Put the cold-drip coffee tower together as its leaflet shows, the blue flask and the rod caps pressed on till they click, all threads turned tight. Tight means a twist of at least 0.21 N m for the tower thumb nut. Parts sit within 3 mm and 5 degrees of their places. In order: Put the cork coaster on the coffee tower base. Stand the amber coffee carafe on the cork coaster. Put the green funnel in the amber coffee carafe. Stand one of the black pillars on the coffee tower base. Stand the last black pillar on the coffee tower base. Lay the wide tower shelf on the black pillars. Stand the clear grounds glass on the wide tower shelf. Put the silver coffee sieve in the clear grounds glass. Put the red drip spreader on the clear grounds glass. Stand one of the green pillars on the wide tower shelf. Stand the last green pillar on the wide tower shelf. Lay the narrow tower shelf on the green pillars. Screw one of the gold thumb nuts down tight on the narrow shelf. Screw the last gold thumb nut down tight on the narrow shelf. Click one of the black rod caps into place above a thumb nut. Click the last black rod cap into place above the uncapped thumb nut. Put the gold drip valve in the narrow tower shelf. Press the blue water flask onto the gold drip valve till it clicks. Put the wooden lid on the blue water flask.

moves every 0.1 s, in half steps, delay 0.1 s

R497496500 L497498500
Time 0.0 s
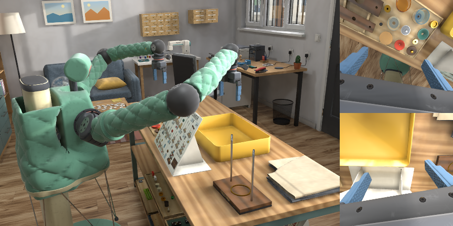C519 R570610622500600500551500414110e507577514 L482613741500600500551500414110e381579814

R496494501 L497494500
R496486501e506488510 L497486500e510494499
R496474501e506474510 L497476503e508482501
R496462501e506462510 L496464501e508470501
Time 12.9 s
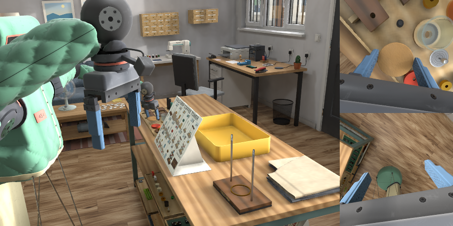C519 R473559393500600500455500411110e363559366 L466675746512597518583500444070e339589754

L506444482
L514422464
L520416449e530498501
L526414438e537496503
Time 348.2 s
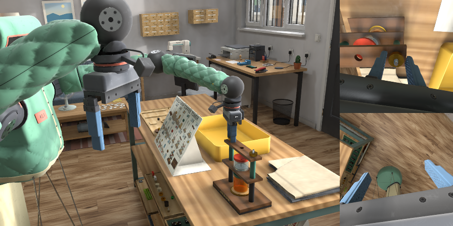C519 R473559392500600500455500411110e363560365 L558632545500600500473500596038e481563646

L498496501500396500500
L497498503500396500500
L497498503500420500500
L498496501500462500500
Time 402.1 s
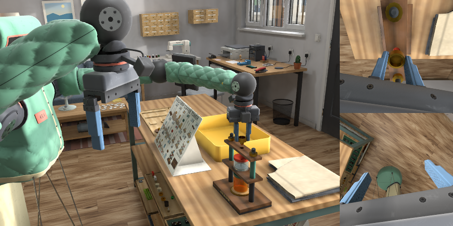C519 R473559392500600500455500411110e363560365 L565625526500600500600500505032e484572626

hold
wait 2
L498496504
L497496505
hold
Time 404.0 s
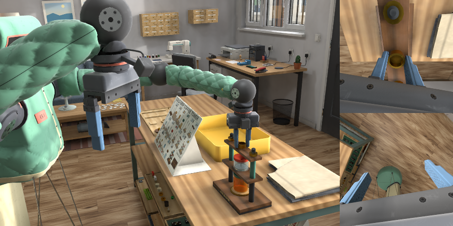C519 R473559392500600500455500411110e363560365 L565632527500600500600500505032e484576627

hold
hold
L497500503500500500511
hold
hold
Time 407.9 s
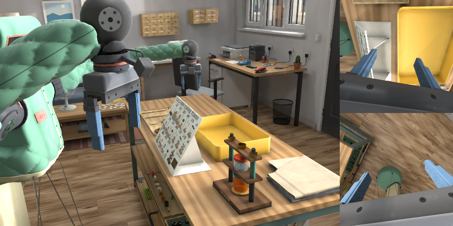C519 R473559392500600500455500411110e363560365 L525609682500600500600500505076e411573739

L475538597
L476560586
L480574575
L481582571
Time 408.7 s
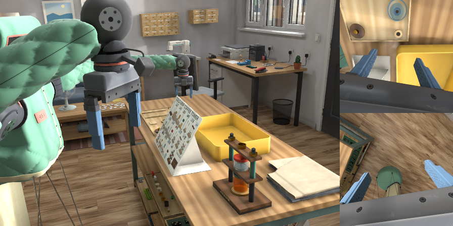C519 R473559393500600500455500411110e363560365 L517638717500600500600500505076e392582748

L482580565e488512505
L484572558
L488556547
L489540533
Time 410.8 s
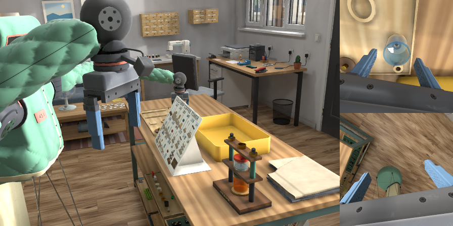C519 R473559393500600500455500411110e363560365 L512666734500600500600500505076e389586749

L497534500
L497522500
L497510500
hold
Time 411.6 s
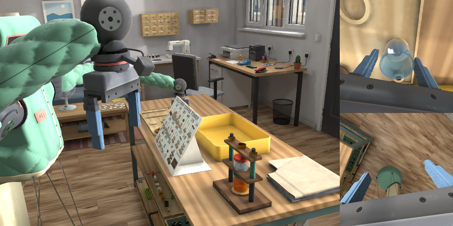C519 R473559393500600500455500411110e363560365 L512673734500600500600500505057e390588748

L498496501500500500490
L497494500500500500490
L499482498500500500490
L499468498
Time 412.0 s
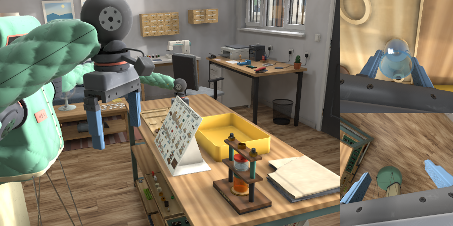C519 R473559393500600500455500411110e363560365 L512672734500600500600500505057e390588748

L497466500
L497474500
L498484501
hold
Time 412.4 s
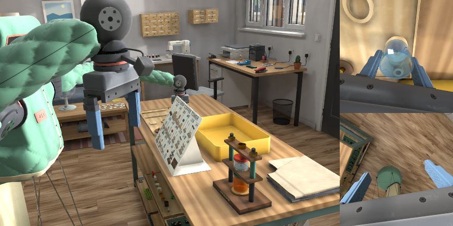C519 R473559393500600500455500411110e363560365 L512667734500600500600500505057e389587749

hold
hold
L501474489e513490497
L503446476
L508426459
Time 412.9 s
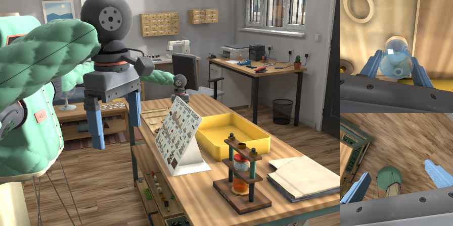C519 R473559393500600500455500411110e363560365 L513664733500600500600500505057e389585749

L512418443
L516412432
L516414429
L516412432
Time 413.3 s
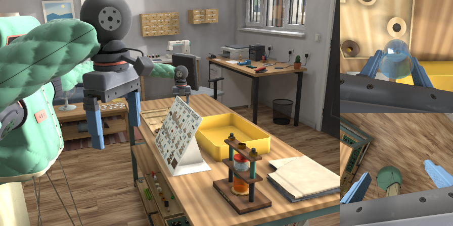C519 R473559393500600500455500411110e363560365 L516647720500600500600500505057e393582747

L514416433
L516412432e547476481
L514416433
L516414432
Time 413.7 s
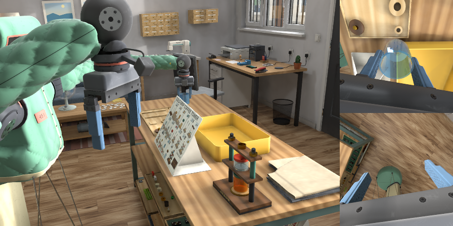C519 R473559393500600500455500411110e363560365 L520628706500600500600500505057e400577745

L516418432
L518426425
L520440418
L522460405e568480463
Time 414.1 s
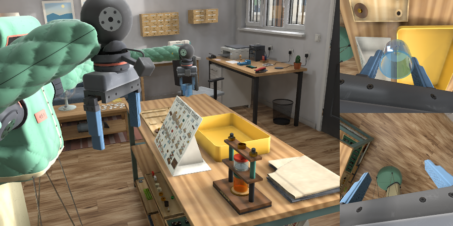C519 R473559393500600500455500411110e363560365 L524612690500600500600500505057e410573740

L523478397e569480460
L524490396
L524494396
L524494396
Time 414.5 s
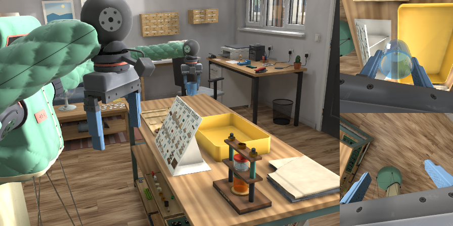C519 R473559392500600500455500411110e363560365 L529608668500600501600500505057e424570732

L524494396
L524494398e570488443
L522494400
L524492396
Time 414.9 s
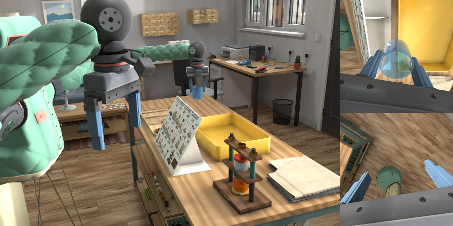C519 R473560392500600500455500411110e363561365 L535608645500600500600500505057e438568721

L524494396
L524494398
L524492396
L524492396e566492420
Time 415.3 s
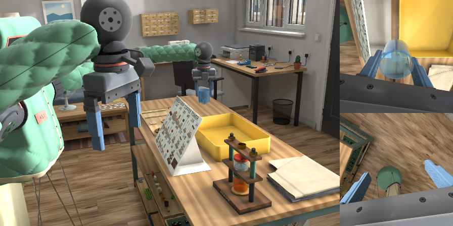C519 R473559392500600500455500411110e363560365 L541607622499600500600501505057e451567707

L523494397e564492417
L524494398e559494415
L524494398e562496406
L524490398
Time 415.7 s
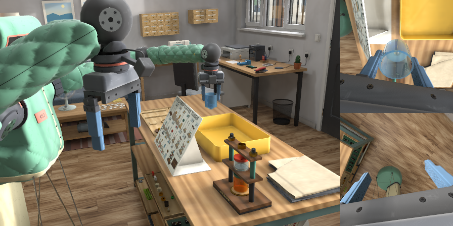C519 R473559392500600500455500411110e363560365 L547606599499600500600501505057e463564690

L524492396
L524494396
L522494400
L522494400
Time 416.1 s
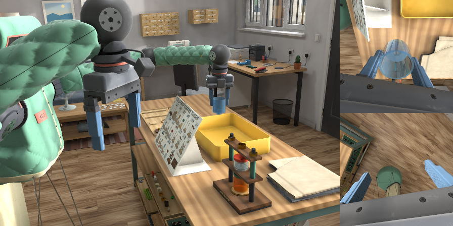C519 R473559392500600500455500411110e363560365 L552605576499600500600501505057e473563671

L524496398
L522502400
L522506400
L522508400
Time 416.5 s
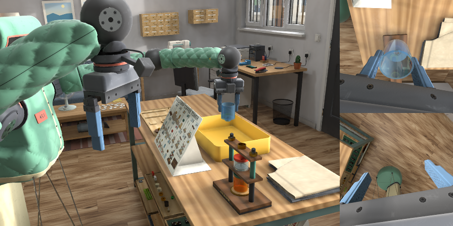C519 R473559392500600500455500411110e363560365 L558606553499600500600501505057e480563650

L522510400
L518516416
L514522433
L509524458
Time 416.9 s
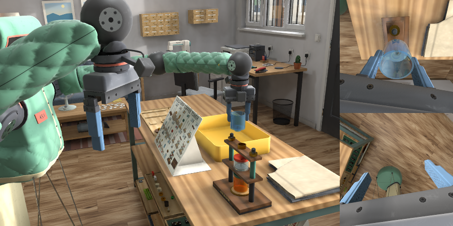C519 R473560392500600500455500411110e363560365 L563609533499600501600501505057e483565630

L503522476
L501516489
L502512493
hold
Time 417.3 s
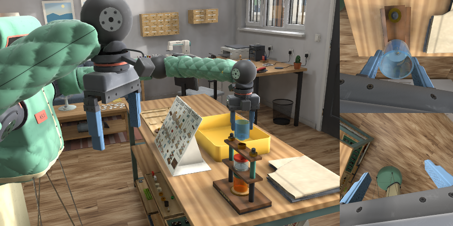C519 R473559393500600500455500411110e363560365 L565614527500600500600500505057e484567626

L497500500
hold
hold
hold
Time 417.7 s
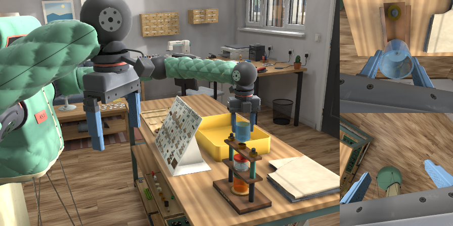C519 R473559392500600500455500411110e363560365 L565615527500600500600500505057e484567625

hold
L495496504
L494496505
hold
L498496504
hold
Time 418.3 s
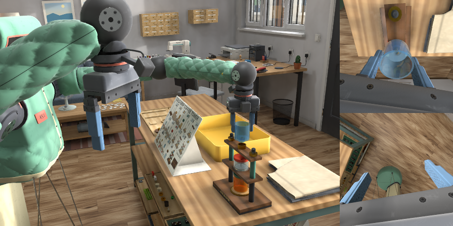C519 R473559392500600500455500411110e363560365 L564615527500600500600500505057e484567626

hold
L497504503
L498510501
L500512503
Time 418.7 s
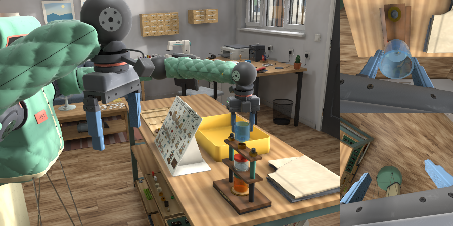C519 R473559392500600500455500411110e363560365 L565616527500600500600500505057e484568626

L497510503
L497510503
L497510503
L497510503
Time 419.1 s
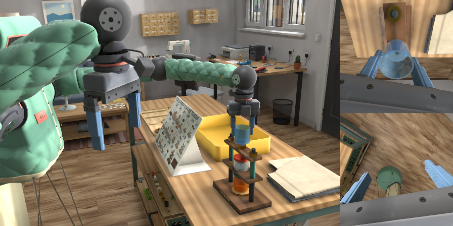C519 R473559392500600500455500411110e363560365 L565619527500600500600500505057e484570626

L497510503
hold
hold
hold
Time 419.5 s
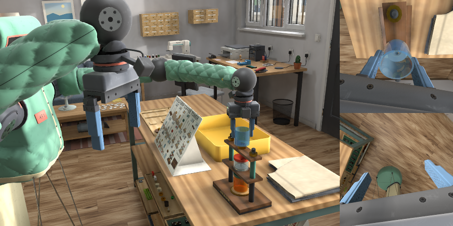C519 R473559392500600500455500411110e363560365 L565620527500600500600500505057e484570626

hold
L498502501
L498508501
L498514501
L498520501
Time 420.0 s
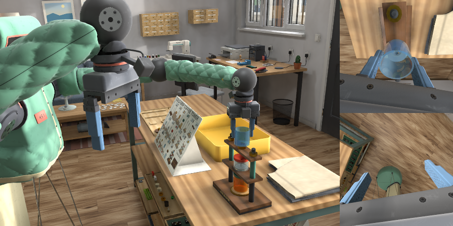C519 R473559392500600500455500411110e363560365 L565621527500600500600500505057e484570626

L498524501
L498524501
hold
L498516501
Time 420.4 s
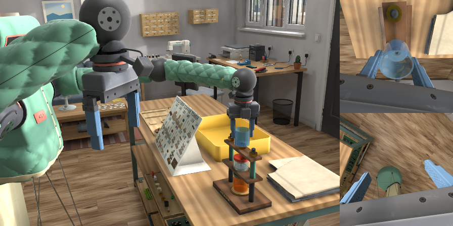C519 R473559392500600500455500411110e363559365 L565621527500600500600500505057e484571625

L498510501
L498506501e500500482
L497500503e500500484
hold
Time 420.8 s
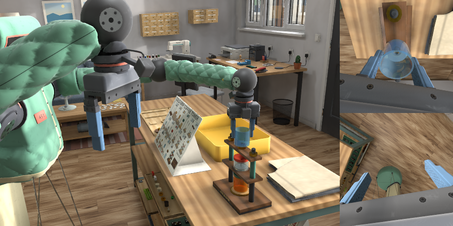C519 R474560392500600500455500411110e363560365 L565621527499600500600501505057e484569625

hold
hold
L497500503500500500511
hold
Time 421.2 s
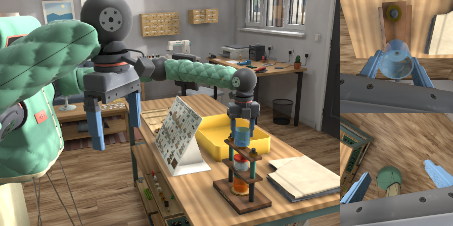C519 R473559392500600500455500411110e363560365 L565621527500600500600500505057e484569626

hold
hold
hold
hold
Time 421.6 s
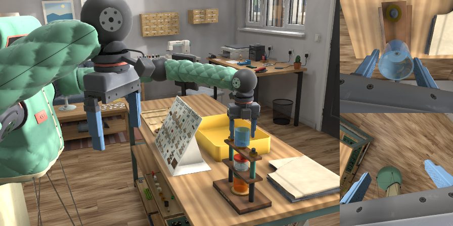C519 R473559392500600500455500411110e363560365 L565621527499600500600501505068e484569626

hold
hold
L497470503
L494444508
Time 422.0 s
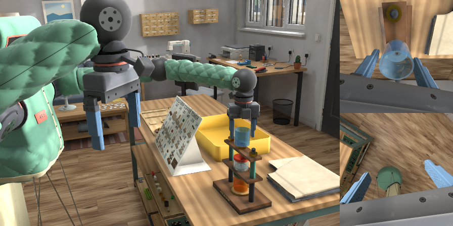C519 R473559392500600500455500411110e363560365 L565619527499600500600501505068e484569626

L482428531
L470434560500500500465
L459450585
L452478595500502500500
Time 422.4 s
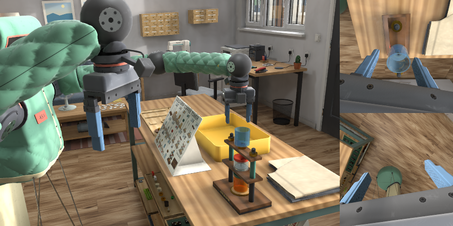C519 R473559392500600500455500411110e363560365 L559606538500600500600500505053e482562639

L450492602500504500500
L451498600
L449500601501504502500
L449500604
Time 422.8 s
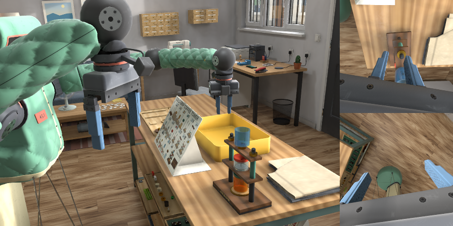C519 R473559392500600500455500411110e363560365 L549606559501600501600499502033e476563663

L447500605498504501500
L447502605498504501500
L447502605501504502500e457508586
L450502602501504502500e455504580
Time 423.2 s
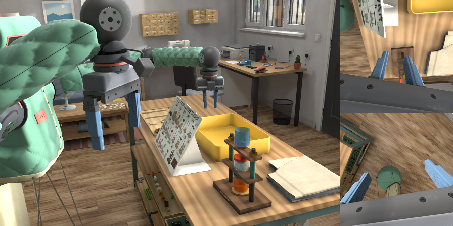C519 R473559393500600500455500411110e363560365 L538606581501600500600499499033e466564685

L449500604
L449502604500504503500
L449500604
L449502604500504500500
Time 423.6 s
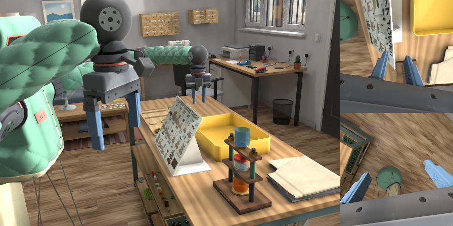C519 R473559392500600500455500411110e363560365 L528607603500600500600500496033e453566705

L448500602500504500500
L448500602500504500500e432508571
L448500602500504500500
L450500602501504502500
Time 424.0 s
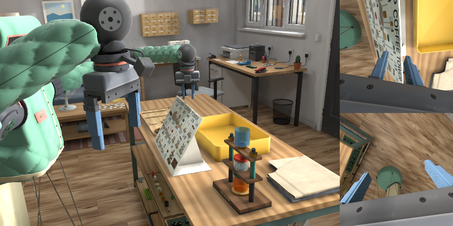C519 R473559393500600500455500411110e363560365 L517607625501600500600499493033e436568722

L450502602500504503500
L450502602
L449502604500504500500e421508552
L449500601
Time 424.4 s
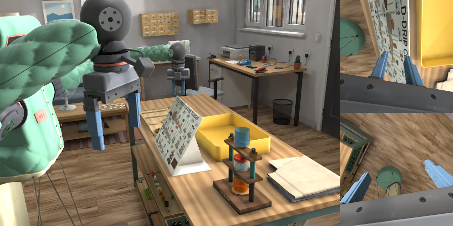C519 R473559393500600500455500411110e363560365 L506609647500600500600500490033e417571736

L449498601500504500500
L449502604501504502500
L449504601501504502500
L450506602500504500500
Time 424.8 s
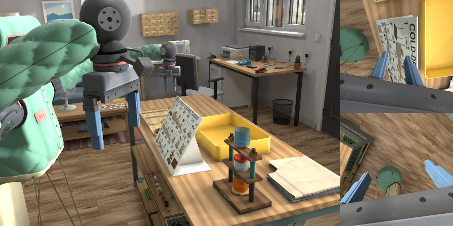C519 R473559392500600500455500411110e363560365 L496609668500600500599500487033e397574746

L452518598500504500500
L456534590
L463562574
L473584552500502500500
